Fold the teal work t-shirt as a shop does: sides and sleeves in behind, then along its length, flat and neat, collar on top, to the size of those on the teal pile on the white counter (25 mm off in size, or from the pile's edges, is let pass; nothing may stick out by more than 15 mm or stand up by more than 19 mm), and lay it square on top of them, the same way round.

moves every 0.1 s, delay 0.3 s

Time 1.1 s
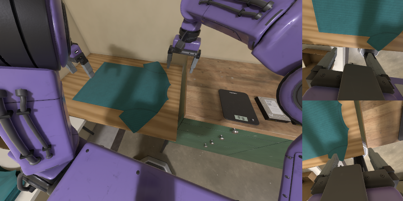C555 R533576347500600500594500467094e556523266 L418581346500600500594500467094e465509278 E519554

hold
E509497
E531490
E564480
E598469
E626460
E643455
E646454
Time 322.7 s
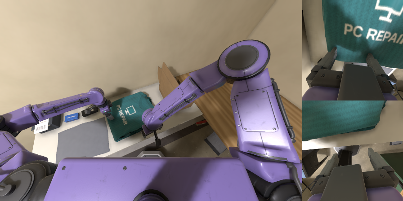C558 R501659290500600500589500546094e558544302 L426666326500600501546500411094e373580269 E500558

R517488500 L499473498
R519488501e523492494 L498471498499500501500
R520488501 L498470497
R522489502 L498468497
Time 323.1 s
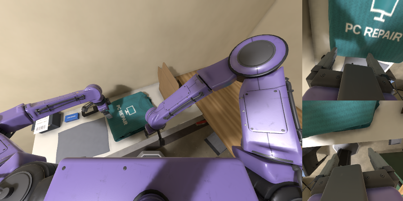C558 R506655290500600500589500547094e564539300 L426658326501600501546500411094e371577266 E500558

R523489503 L498467496
R523489503 L497467496
R523489503 L496467495
R524490504e529496489 L496468495
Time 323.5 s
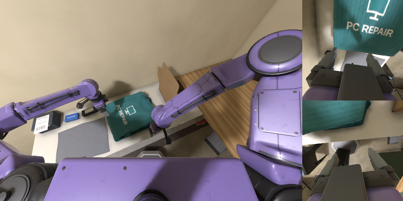C558 R512652290499600500589500547094e571537298 L425649325500600500546500411094e370575264 E500558

R523491505e529498488 L497468495
R523492505 L497470495
R521493504 L497472496
R519494504 L496475496
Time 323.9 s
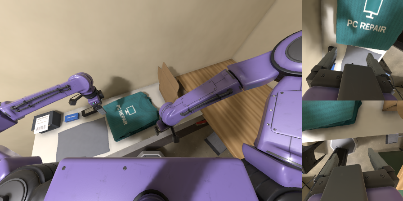C558 R520648291499600500589500547094e580534294 L424637324500600500546500411094e369572261 E500558

R517495504 L497479496
R511497503 L498486497
L499493499
hold
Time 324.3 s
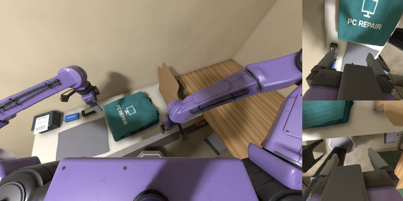C558 R527645293499600500589500547094e589533290 L423627322500600500546500411094e368570258 E500558

hold
hold
hold
hold
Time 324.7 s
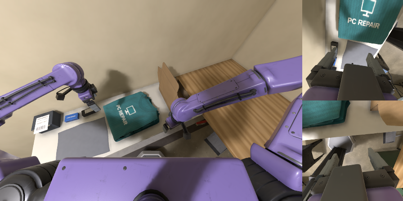C558 R530645293500600500589500547094e592533288 L422623321500600500546500411094e368569258 E500558

hold
hold
hold
hold
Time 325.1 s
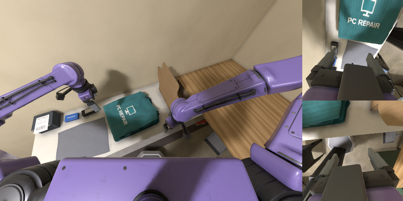C558 R530645293500600500589500546094e592533288 L422623321500600500546500411094e368569258 E500558

hold
hold
hold
hold
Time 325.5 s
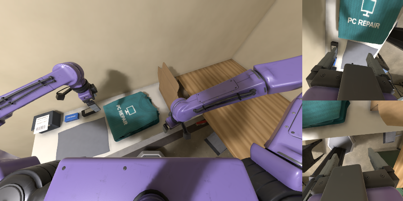C558 R530645293500600500589500546094e592533288 L422623321500600500546500411094e368569258 E500558

hold
hold
hold
hold
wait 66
done
